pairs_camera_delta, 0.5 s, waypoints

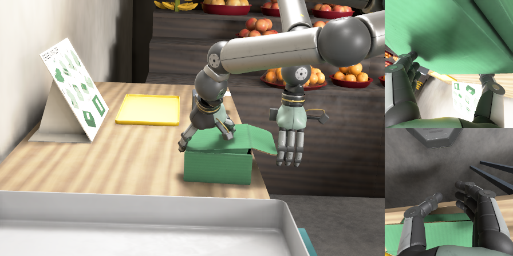R 253 79 1546, -5 96 27, -5 27 -96, 25, tips 0 -22 145, 23 21 147, 0 20 147, -23 21 147. L 34 22 1544, -4 53 85, -86 41 -30, 120, tips 0 70 145, 23 -68 146, 0 -68 147, -23 -68 147. Base. Camera 1309, 4 -96 -27

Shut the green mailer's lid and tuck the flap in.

R: position x=-15 y=-33 z=-10 grip=+1 thumb thumb_x=+0 thumb_y=+0 thumb_z=+0 index index_x=+0 index_y=+0 index_z=+0 middle middle_x=+0 middle_y=+0 middle_z=+0 ring ring_x=+0 ring_y=+0 ring_z=+0 | L: position x=-11 y=-15 z=+11 rotation rx=+0.8 ry=-9.9 rz=-15.6 grip=-1 thumb thumb_x=+0 thumb_y=+0 thumb_z=+0 index index_x=+0 index_y=+0 index_z=+0 middle middle_x=+0 middle_y=+0 middle_z=+0 ring ring_x=+0 ring_y=+1 ring_z=+1 | base forward=+0 left=+0 turn_left=+0.0
